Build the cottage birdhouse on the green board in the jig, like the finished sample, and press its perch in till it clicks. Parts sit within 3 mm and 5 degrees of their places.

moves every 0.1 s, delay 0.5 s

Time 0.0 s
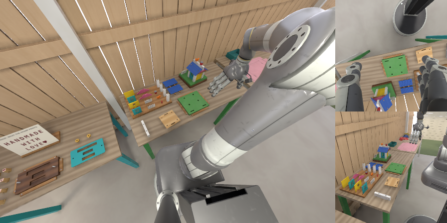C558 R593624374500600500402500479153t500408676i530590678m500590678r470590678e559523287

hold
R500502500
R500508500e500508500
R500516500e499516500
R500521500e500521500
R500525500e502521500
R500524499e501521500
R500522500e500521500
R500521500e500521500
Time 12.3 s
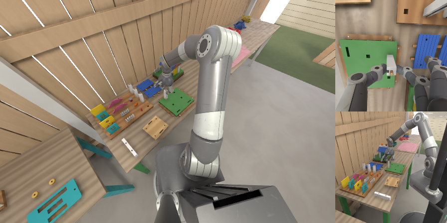C558 R499672410495600505429493571017t500479675i530595676m500519677r470595676e541545337

hold
hold
Rt500513495m500479491
R500501500t500501500m500499500
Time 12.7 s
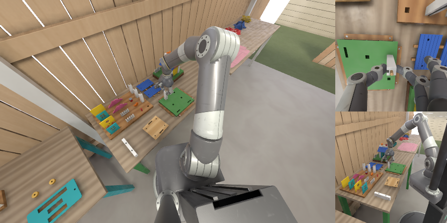C558 R500674410495600505429493570017t500479675i530595676m500519677r470595676e541546337

Rt500499500m500501500
Rt500497500m500502500
Rt500496500m500502500
Rt500493500i500508496m500506500r500508496
Rt500492501i500517491m500507501r500517491
Rt500494501i500517490r500517490
Ri500516489r500516489
Ri500514490r500514490
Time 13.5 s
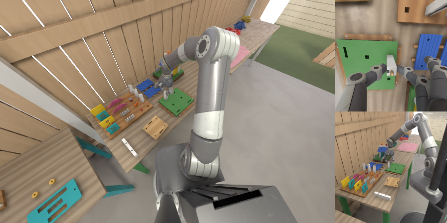C558 R500674410495600505429493570023t500477675i530595676m500522677r470595676e541546337

hold
R500499500i500506495r500506495
R500494500i500502498r500502498
R500488500i500502498r500502498
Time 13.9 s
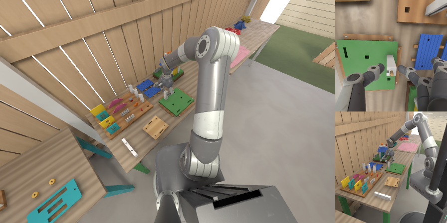C558 R500674410495600505429493571037t500469676i530613666m500529678r470613666e541546337

R500479499t500498500i500504496m500502500r500504496
R498470500500499500500
R491469499500493499500
R481475498499483499500i500504496r500504496
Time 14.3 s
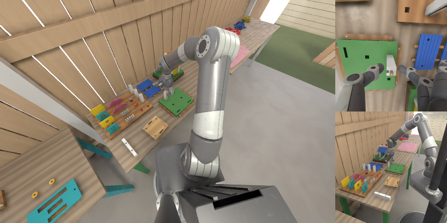C558 R500673410495600505429493571037t500469676i530622660m500529678r470622660e541545337

R472483496499475499500r500503497
R466489496499470499500
R463492495499468499500
R462494495500468499500
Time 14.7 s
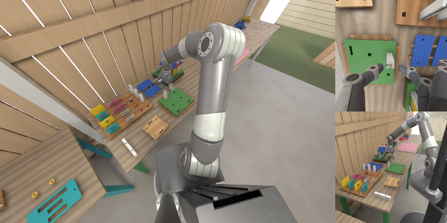C558 R498661410495600505426493567040t500467676i530622660m500531678r470622660e541541332

R462496495500467500500r500503497e492511512
R463497495499467500500e492514514
R463499496499468501500
R462501496500468501500r500503497
